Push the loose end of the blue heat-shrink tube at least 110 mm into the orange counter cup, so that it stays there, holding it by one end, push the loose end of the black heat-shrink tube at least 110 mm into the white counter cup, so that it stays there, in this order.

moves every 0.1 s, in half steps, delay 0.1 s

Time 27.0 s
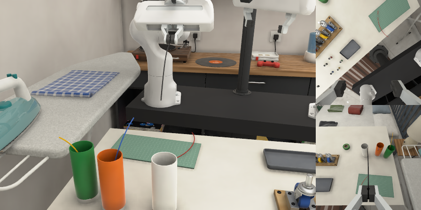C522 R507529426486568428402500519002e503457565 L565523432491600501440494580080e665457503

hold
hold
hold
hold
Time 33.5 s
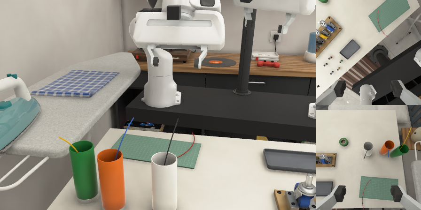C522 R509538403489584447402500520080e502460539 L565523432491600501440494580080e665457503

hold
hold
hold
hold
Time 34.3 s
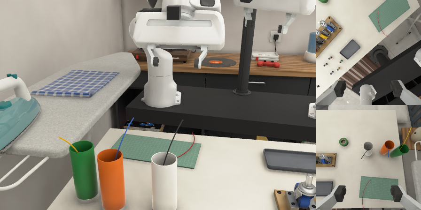C522 R509538403489584447402500520080e502460538 L565523432491600501440494580080e665457503

hold
hold
hold
hold
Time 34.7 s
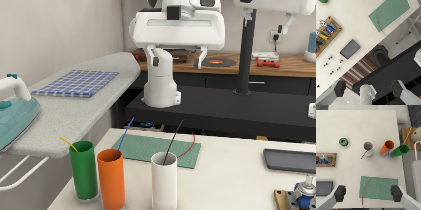C522 R509538403489584447402500520080e502460538 L565523432491600501440494580080e665457503

done
